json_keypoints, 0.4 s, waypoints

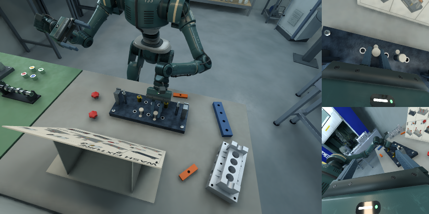R 482 -103 270, -2 100 -7, 90 -1 -43, 110. L 579 308 41, 58 9 -81, 16 -99 0, 21. Base. Camera 968 458 618, -59 -19 -78, -38 92 6
{"right": {"points": [484.3, -222.6, 278.0, 423.4, -102.1, 297.9, 540.5, -103.8, 241.5]}, "left": {"points": [509.7, 297.3, 137.8, 582.5, 287.9, 40.7, 576.1, 328.4, 40.6]}, "base": [0.0, 0.0, 0.000]}

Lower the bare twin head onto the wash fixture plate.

{"right": {"points": [484.9, -222.4, 277.6, 424.0, -101.9, 297.5, 541.1, -103.6, 241.0]}, "left": {"points": [508.9, 297.9, 137.8, 583.3, 278.1, 40.7, 573.6, 339.3, 40.6]}}
